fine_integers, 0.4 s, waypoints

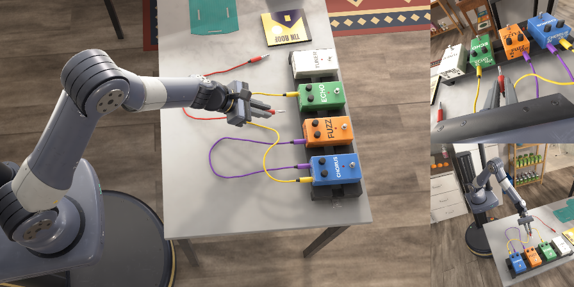R 659 201 92, 81 -10 -58, -13 -99 0, 12. Base. Camera 447 -308 1162, 5 38 -92, 98 -18 -2
65913,20058,9235,27390,-1825,14096,1235,0,0,0

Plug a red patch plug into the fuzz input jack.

68997,15505,6170,27753,-1538,13719,0,11,2,-4
